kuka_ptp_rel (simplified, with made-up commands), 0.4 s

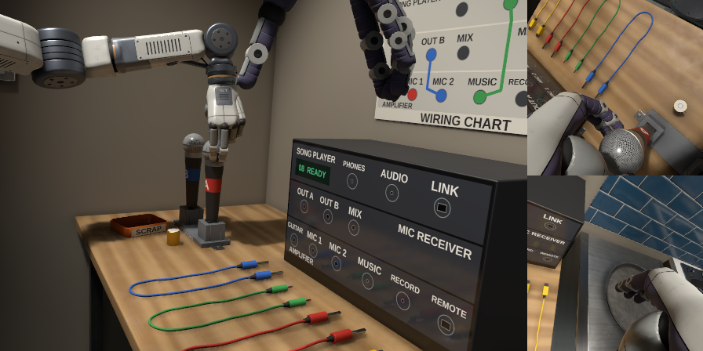R joints 90 14 -69 82 -127 93 -120, 643 -2 350, 0 0 -100, 100 0 0, 96, tips 15 -12 123, 21 106 124, 4 106 125, -13 107 122, -28 104 102. L joints 66 65 -49 61 81 -97 -86, 525 595 214, -4 47 -88, -21 86 46, 47, tips 15 -16 125, 24 -77 126, 7 -77 125, -10 -40 58, -21 -39 53. Torso joints 749. Camera 583 -385 334, 5 98 -17, 100 -4 6

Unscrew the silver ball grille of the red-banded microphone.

R: PTP_REL {A1 -0.09, A2 0.06, A3 -0.03, A4 0.07, A5 -0.05, A6 -0.06, A7 0.03}
L: PTP_REL {A1 0.51, A2 0.10, A3 -1.01, A4 -0.24, A5 -5.99, A6 5.38, A7 47.14}
L: GRIP(31.5)
L: SET_thumb({thumb_x 1.4, thumb_y -2.8, thumb_z -1.0})
L: SET_index({index_x -0.6, index_y 0.4, index_z 0.0})
L: SET_middle({middle_x -0.8, middle_y 1.1, middle_z 0.2})
L: SET_ring({ring_x -1.1, ring_y -0.6, ring_z -0.4})
SET_torso({t1 0.8})
